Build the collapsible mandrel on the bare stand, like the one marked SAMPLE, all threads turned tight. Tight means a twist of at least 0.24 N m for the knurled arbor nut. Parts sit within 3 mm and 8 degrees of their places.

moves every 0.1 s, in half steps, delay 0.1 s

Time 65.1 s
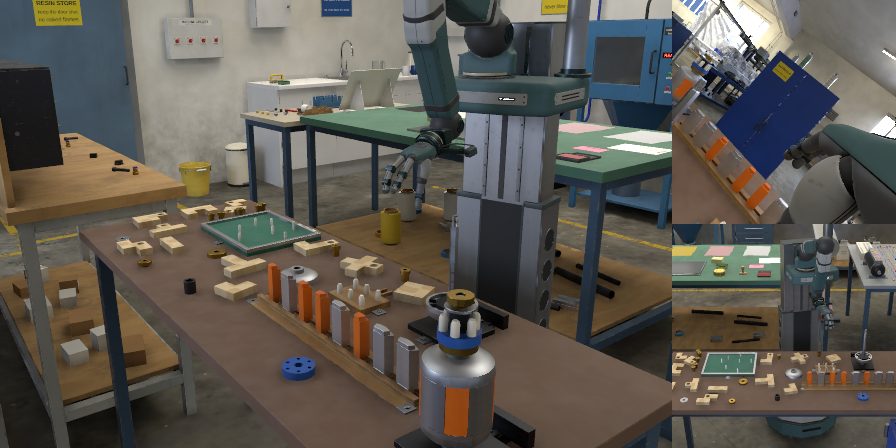C517 R535587582472588461443452433096t515488623i521606624m504606625e544471600

hold
Rt507504501i500503499m500501500
Rt537527501i501509496m500509499
Rt558557487i503525486m500522495
Rt550582467i505530479m500539482
Rt511588453i504528478m500535479
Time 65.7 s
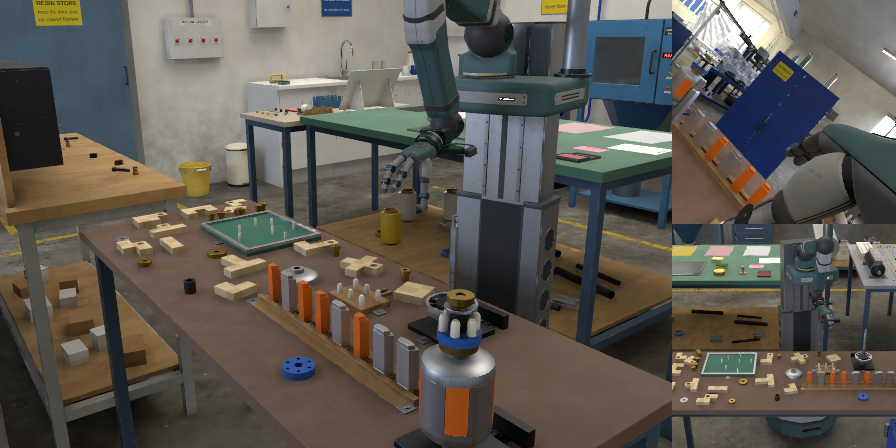C517 R535587582472588461443452433089t552511624i522615620m504616624e544471600

Rt486562463i503516484m500522484
Rt479532481i501506494
Rt489510495i500498501m501501499
Rt495503499i499481511m501488509
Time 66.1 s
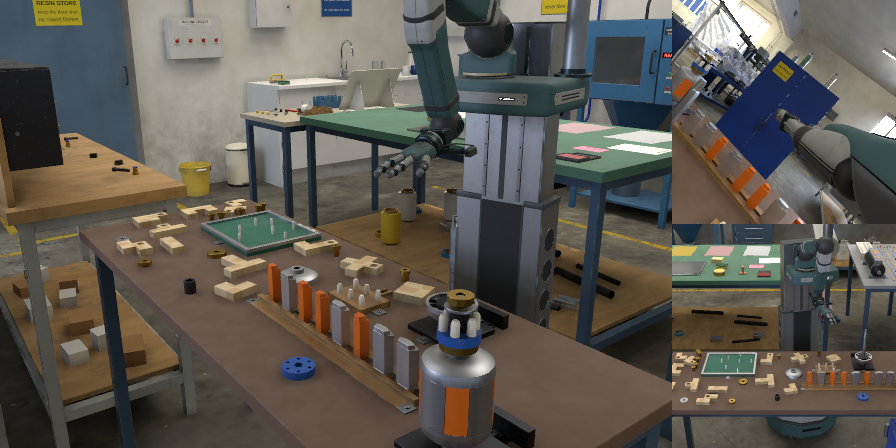C517 R535587582472588461443452433032t564598577i526640601m504652604e544471600

Rt501498502i498458511m501463516
Rt502497503i497449502m500445509
Rt504495503i498462493m500449497
Rt504496502m500470492
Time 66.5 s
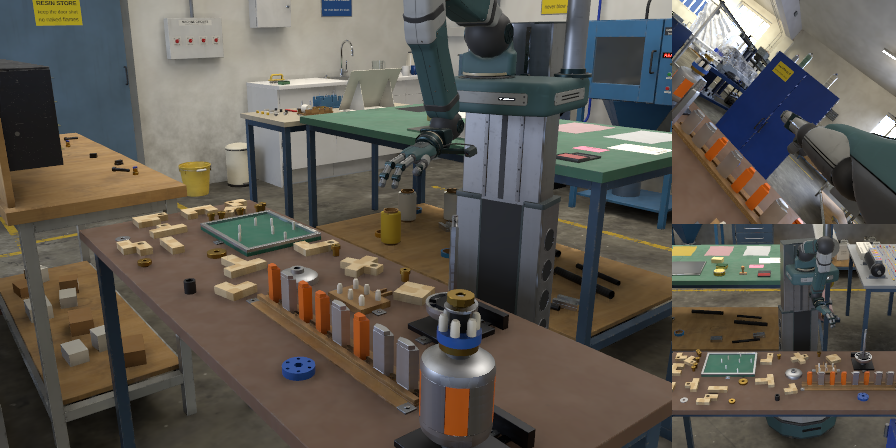C517 R535587582472588461443452433000t561599578i524599613m505615619e544471600

Rt502498501i500494496
Rm500496498
Ri500496498m500495498
Ri500494495m500493495
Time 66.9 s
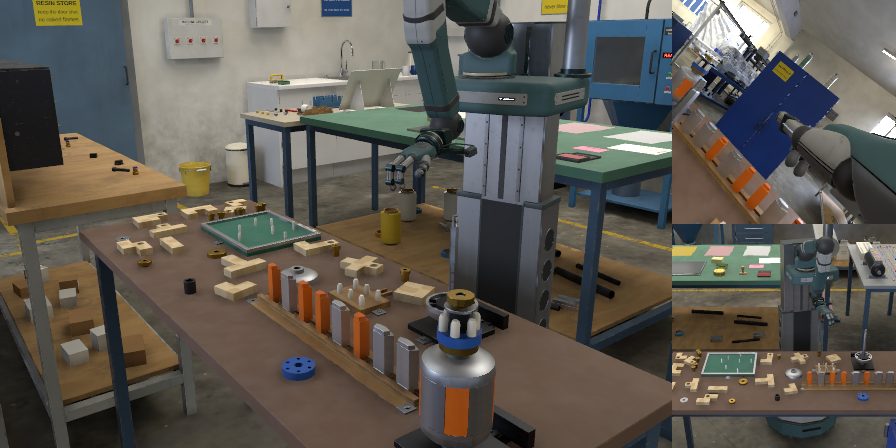C517 R535587582472588461443452433000t564596580i523581605m505585611e544471600

Rt499500500i500493495m500493495
Rt498501500i500494496m500493496
Rt497501500i500494497m500493496
Rt496502499i500494496m500493496
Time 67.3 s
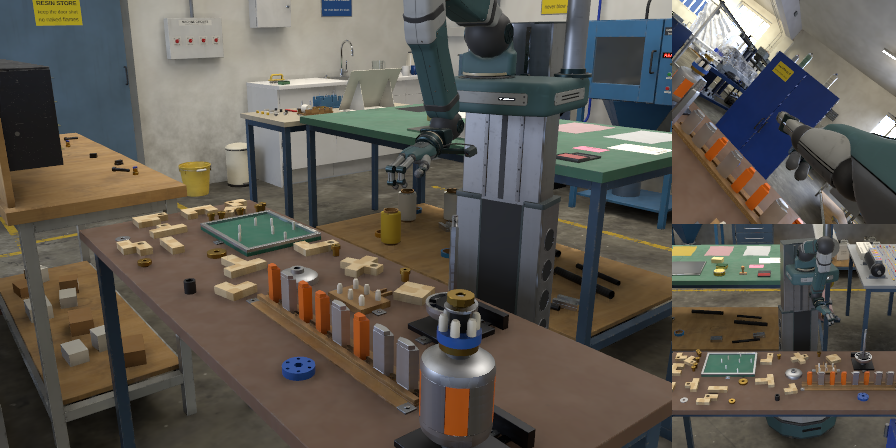C517 R535587582472588461443452433000t563596580i523573600m505577606e544471600

Rt502499500i500497500m500497499
Rm500499501
hold
hold
Rt505492504
